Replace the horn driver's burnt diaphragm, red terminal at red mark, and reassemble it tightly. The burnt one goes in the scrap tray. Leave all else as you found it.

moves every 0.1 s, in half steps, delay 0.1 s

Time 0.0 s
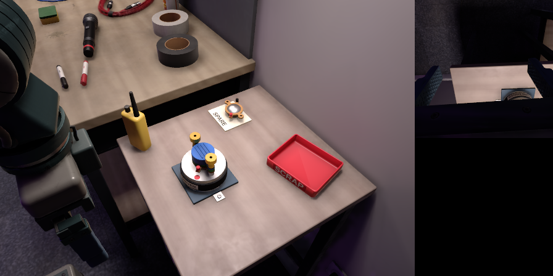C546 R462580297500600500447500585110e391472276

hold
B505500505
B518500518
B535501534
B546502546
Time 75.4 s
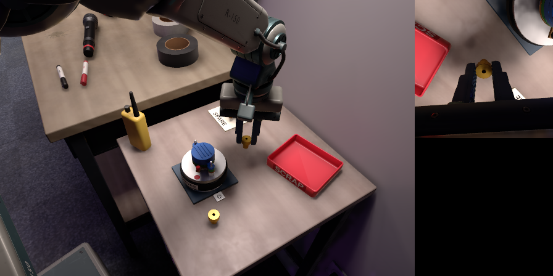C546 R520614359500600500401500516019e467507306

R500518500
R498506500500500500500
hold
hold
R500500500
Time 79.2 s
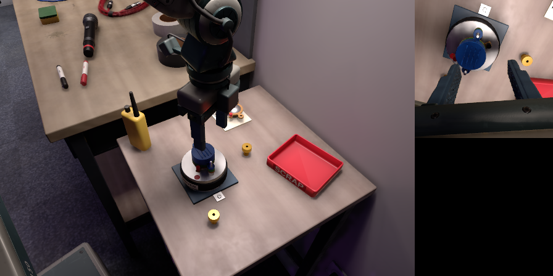C546 R500597347500600500565500576059e440485311

R481516488500554500500
R491520493500530500500
R496516498500512502500
R500506500500504500500
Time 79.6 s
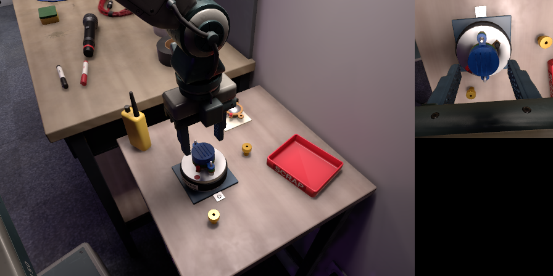C546 R497600345500600500587500549059e437485313

R500500500
hold
R500502500
R500512500
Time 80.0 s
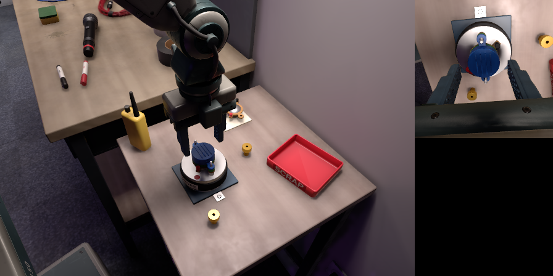C546 R497600345500600500587499549059e437485313

R500522500
R500530500
R500532500
R498528500
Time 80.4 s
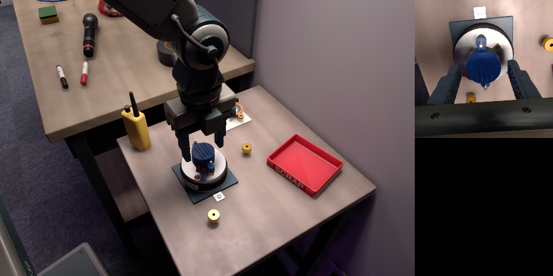C546 R497605345500600500587500549059e439486315

R500518500
R500510500
hold
hold
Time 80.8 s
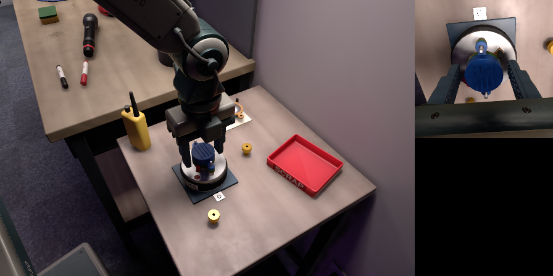C546 R497609345500600500587500549059e442488316

hold
R500498500500500500491
hold
R500500500500500500491
hold
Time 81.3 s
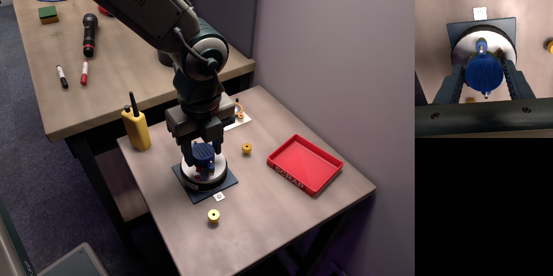C546 R497608345500600500587500549044e442488316

R500500500500500500491
hold
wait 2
R500492500
R500484500
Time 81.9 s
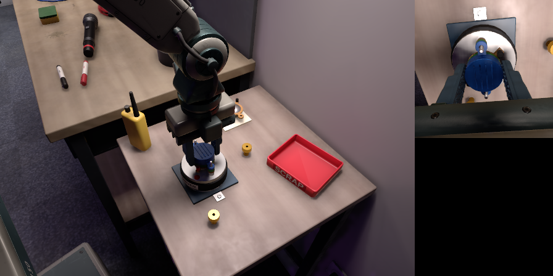C546 R497608345500600500587500549044e442488316

R500476500
R500472500
R500472500
R500476498
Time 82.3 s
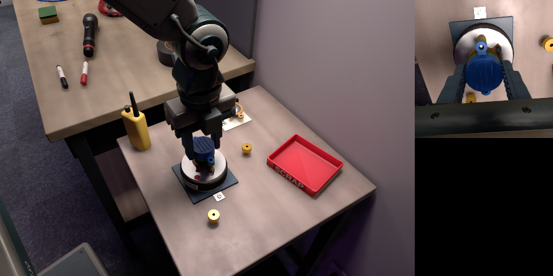C546 R497603345500600500587499549044e439486315

R500486500
R500494500
hold
hold
R507484495
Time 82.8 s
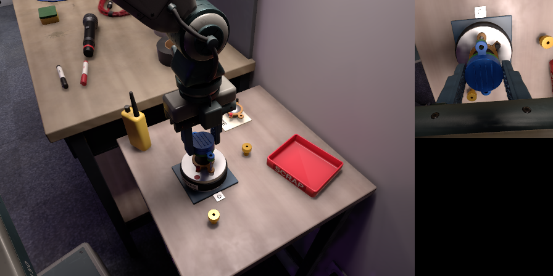C546 R497601345500600500587500549044e438485314

R516472488498500500500
R538478472
R560498455
R573520442
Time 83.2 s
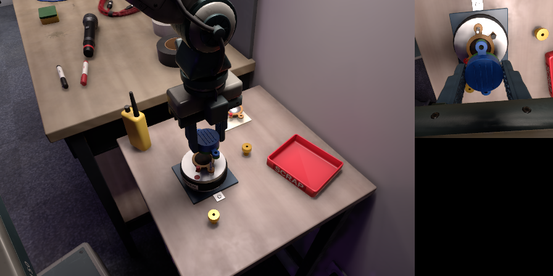C546 R500597342500600500587500549044e438484312

R573536442e561534481
R564558451e566542486
R551574460
R531580476
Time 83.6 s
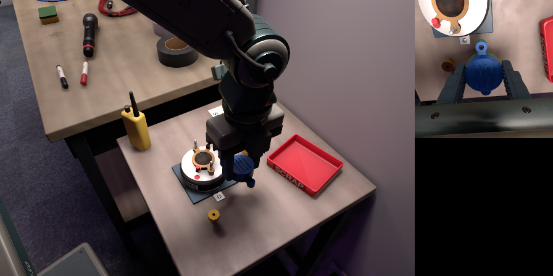C546 R515604330500600499587500549044e450491309

R516572488
R507554495
R502536498
R500518500
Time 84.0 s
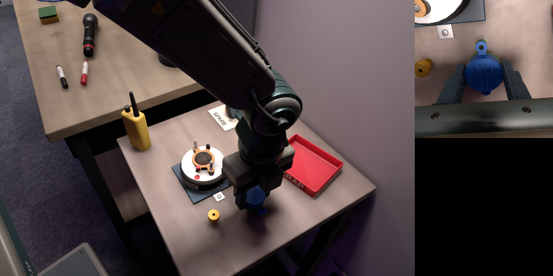C546 R520619327500600499587500549044e459499310

hold
hold
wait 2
R500504500
R500508500
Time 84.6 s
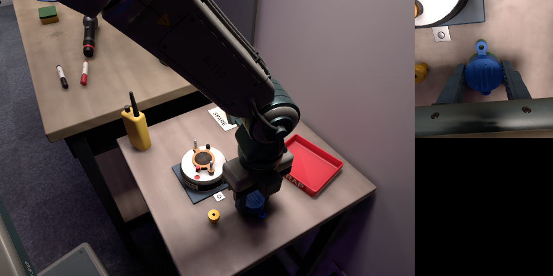C546 R520622327500600499587500549044e460500311

R500508500
R498508500
R500500500
hold
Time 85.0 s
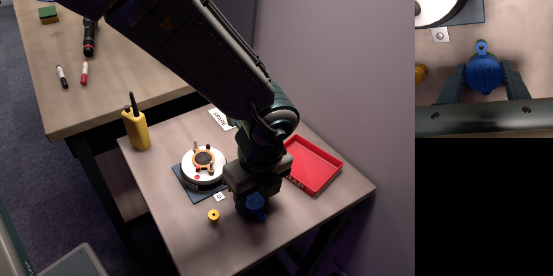C546 R520623327501600500587500549044e461501311

hold
hold
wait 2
R498500500502500500515
hold
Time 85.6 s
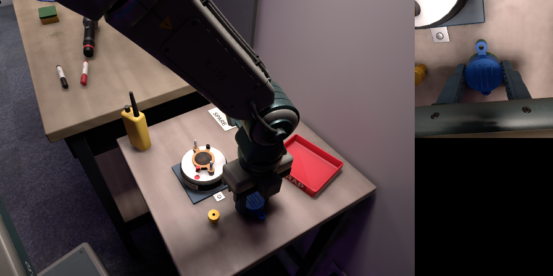C546 R520623327500600499587500549044e461501311

hold
hold
hold
hold
R500482500
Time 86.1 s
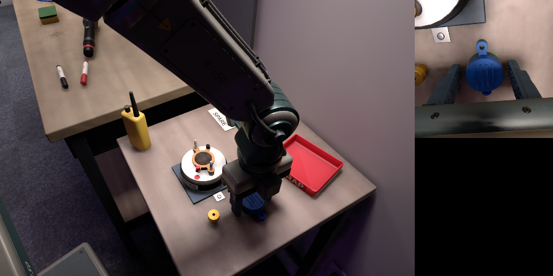C546 R520623327500600500587500549059e461501310

R500464500
R493440505
R484428512
R465424526
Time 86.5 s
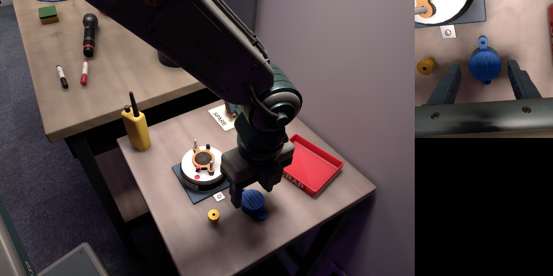C546 R519614328500600500587499549059e457497310

R449432540500500502500
R435442551
R431454554
R431470550
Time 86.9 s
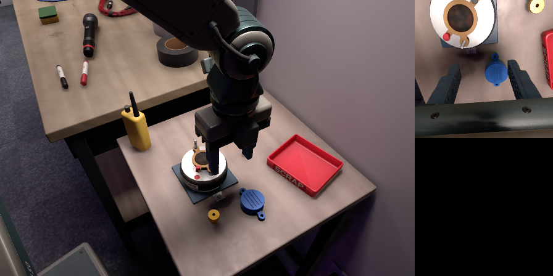C546 R508600337500600500587500549059e445488311

R440486545
R462506530
R482520514
R496518503
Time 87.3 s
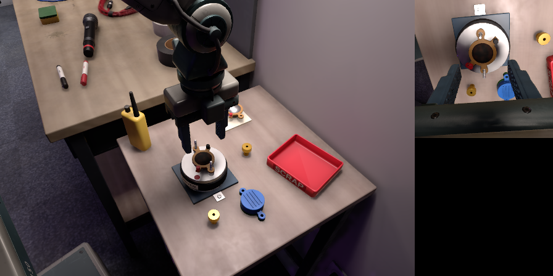C546 R497598345500600500587500549059e437484313

hold
hold
hold
R500514500
R498528500
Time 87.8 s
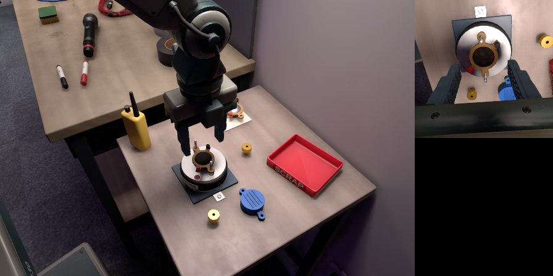C546 R497600345499600500587500549059e437485314

R500538500
R500540498
R500534498
R498522500
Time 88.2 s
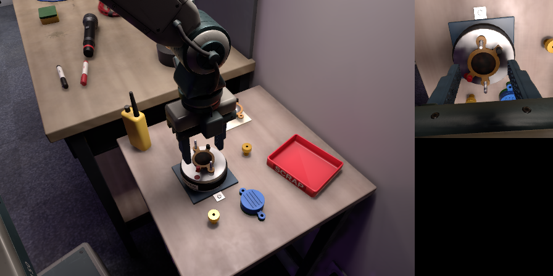C546 R497607345499600500587500549059e441487316

R498510500
hold
R502500500
hold
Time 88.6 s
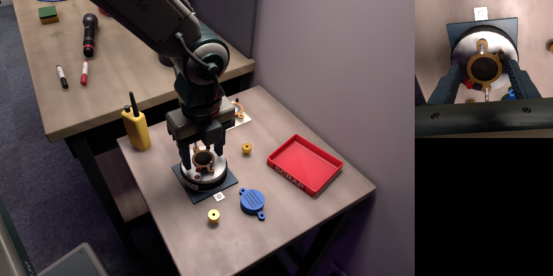C546 R497610345499600500587500549059e442488316

R500500500500500500495
hold
R500500500500500500495
hold
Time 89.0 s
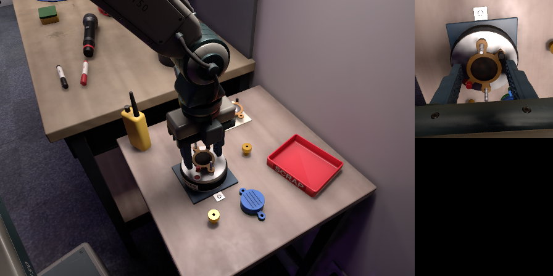C546 R497610345499600500587500549054e442489317

R500500500500500500495
hold
R500500500500500500495
hold
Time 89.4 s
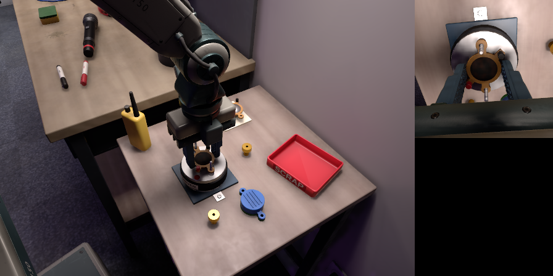C546 R497610345499600500587500549045e442489317

R500500500500500500495
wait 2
R500486500
R500472500498500498500
R500466500
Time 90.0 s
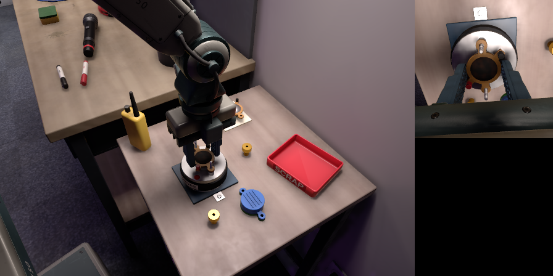C546 R497608345500600500587500549044e442488316

R500466500500500500500
R508460501e488488482
R518454502500506500500e494492485
R546458504500518500500
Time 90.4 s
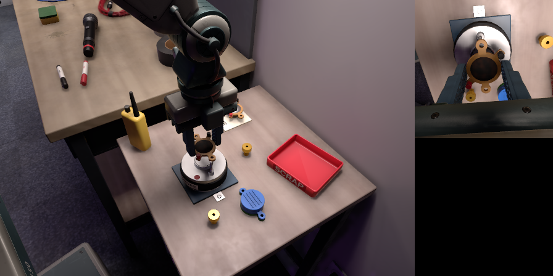C546 R498600345500600500587500549044e438485314

R574468507500526502500
R592482509500532502500
R599494512500536500500
R601498512500538498500
